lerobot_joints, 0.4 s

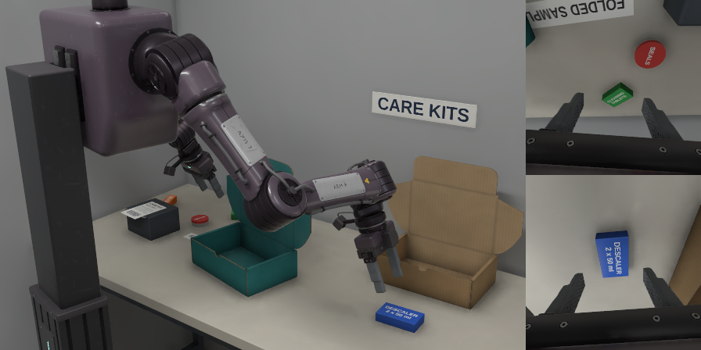R joints 14 35 -16 78 -66 -71 148, 478 -385 99, 10 -33 -94, 96 29 0, 77. L joints -4 50 -19 104 -42 -43 80, 462 300 126, 43 -2 -90, 0 100 -2, 77. Torso joints 912. Base. Camera -562 -1294 832, 57 75 -33, 79 -61 -3
{"right_j1.pos": 14.4, "right_j2.pos": 34.8, "right_j3.pos": -15.5, "right_j4.pos": 78.5, "right_j5.pos": -66.2, "right_j6.pos": -71.4, "right_j7.pos": 148.3, "right_grip.pos": 70, "left_j1.pos": -4.2, "left_j2.pos": 50.4, "left_j3.pos": -18.6, "left_j4.pos": 104.2, "left_j5.pos": -42.2, "left_j6.pos": -43.5, "left_j7.pos": 79.8, "left_grip.pos": 70, "t1.pos": 911.7, "forward.pos": 0.0, "left.pos": 0.0, "turn_left.pos": 0.0}

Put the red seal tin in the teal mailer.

{"right_j1.pos": 14.5, "right_j2.pos": 34.7, "right_j3.pos": -15.7, "right_j4.pos": 78.2, "right_j5.pos": -66.0, "right_j6.pos": -71.3, "right_j7.pos": 148.1, "right_grip.pos": 70, "left_j1.pos": 2.4, "left_j2.pos": 49.9, "left_j3.pos": -16.1, "left_j4.pos": 94.3, "left_j5.pos": -63.8, "left_j6.pos": -41.4, "left_j7.pos": 86.9, "left_grip.pos": 70, "t1.pos": 911.7, "forward.pos": -0.1, "left.pos": 0.0, "turn_left.pos": 0.0}
